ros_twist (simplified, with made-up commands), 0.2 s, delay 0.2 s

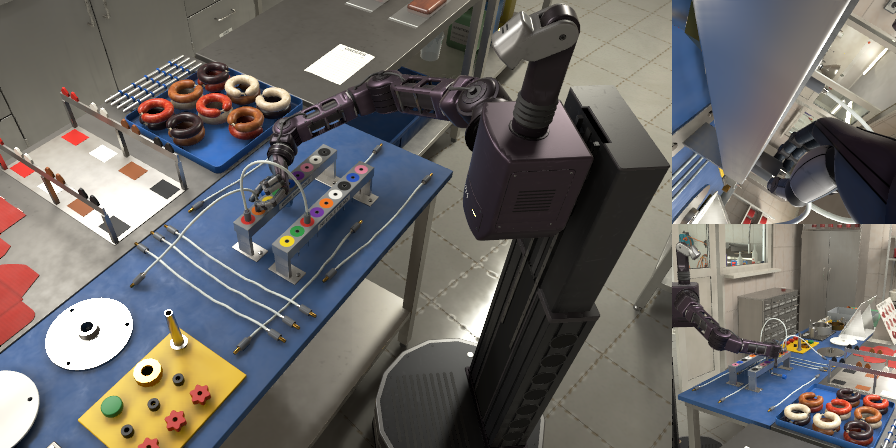R 554 -185 128, 78 57 -24, -59 81 0, 12, tips 12 28 104, 20 54 106, 6 52 105, -9 34 52, -18 33 47. Base. Camera 447 786 1077, -5 -68 -73, -100 8 0

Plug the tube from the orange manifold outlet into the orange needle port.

twist: {linear: {x: -0.008, y: 0.007, z: 0.028}, angular: {x: 0.00, y: 0.00, z: 0.00}}
gripper: {position: 0.028}
thumb: {thumb_x: -0.002, thumb_y: 0.005, thumb_z: -0.002}
index: {index_x: 0.001, index_y: -0.010, index_z: 0.005}
middle: {middle_x: 0.000, middle_y: -0.006, middle_z: -0.001}
ring: {ring_x: 0.000, ring_y: 0.000, ring_z: 0.000}
little: {little_x: 0.000, little_y: 0.000, little_z: 0.000}
cmd_vel: {linear: {x: 0.000, y: 0.000}, angular: {z: 0.00}}
